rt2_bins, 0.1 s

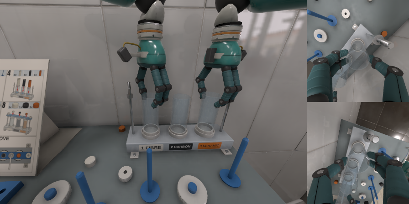R 496 -191 959, 1 0 -100, -94 -35 -1, 44, tips 0 -31 145, 12 29 146, -12 30 147. L 497 -10 961, 0 0 -100, 81 59 0, 44, tips 0 31 145, 12 -30 147, -12 -29 146. Base. Camera 201 -4 1076, 92 -4 -39, -5 -100 0

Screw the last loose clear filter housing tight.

0 128 128 128 129 128 85 196 128 128 128 128 128 128 128 128 128 129 128 128 128 128 86 196 128 128 128 128 128 128 128 128 128 128 128 128
